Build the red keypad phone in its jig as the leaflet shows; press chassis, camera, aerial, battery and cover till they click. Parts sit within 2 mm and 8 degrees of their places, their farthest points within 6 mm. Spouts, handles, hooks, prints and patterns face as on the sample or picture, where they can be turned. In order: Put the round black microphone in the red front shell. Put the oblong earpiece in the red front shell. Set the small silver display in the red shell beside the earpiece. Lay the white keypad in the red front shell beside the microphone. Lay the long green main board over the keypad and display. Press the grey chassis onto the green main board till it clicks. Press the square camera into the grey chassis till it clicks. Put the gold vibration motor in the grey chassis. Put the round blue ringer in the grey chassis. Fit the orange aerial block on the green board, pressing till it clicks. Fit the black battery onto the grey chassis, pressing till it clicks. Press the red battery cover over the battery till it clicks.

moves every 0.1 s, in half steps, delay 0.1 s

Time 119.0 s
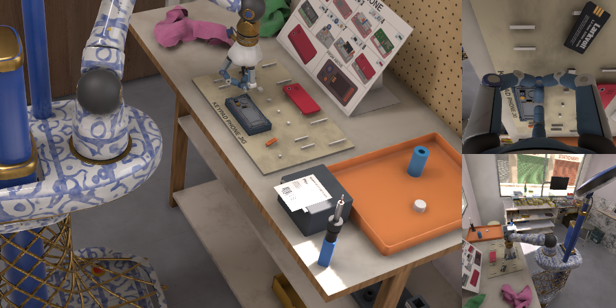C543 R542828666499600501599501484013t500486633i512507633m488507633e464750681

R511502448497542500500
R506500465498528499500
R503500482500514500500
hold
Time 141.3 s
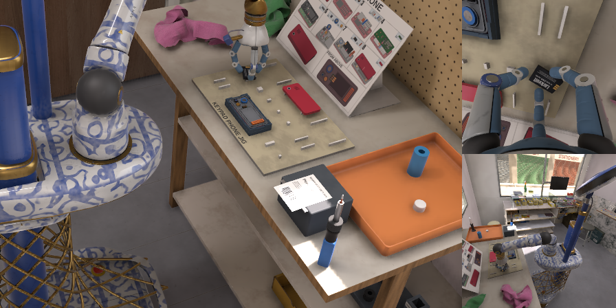C543 R547830690501599484490516598041t500472647i525514647m475514646e471748678

Ri491495500m509495500
Rt500506500i496498500m504498500
Rt500506500i498499500m502499500
Rt500503499i495498498m505498498
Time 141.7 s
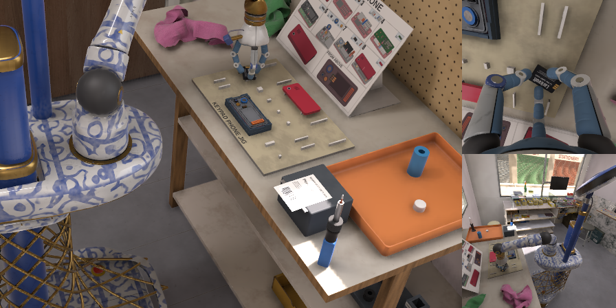C543 R547830690501599484490516598030t500479647i521511647m479512647e471748678

Rt500505497i491495496m509495496
hold
hold
hold
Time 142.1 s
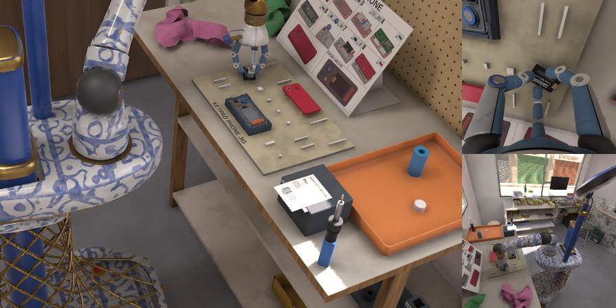C543 R547830690501599484490516598025t500484644i521508647m479509646e471748678

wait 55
R501498498
hold
R500498500
R500498500
R500494500
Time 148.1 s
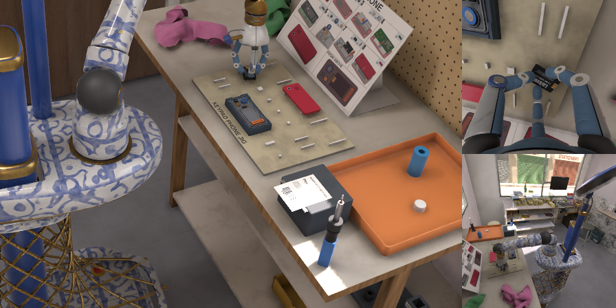C543 R548830690501599484490516598025t500484644i521508647m479508646e471748678

R500486500
R499478494
R500474473500494500500
R502476444499488502500
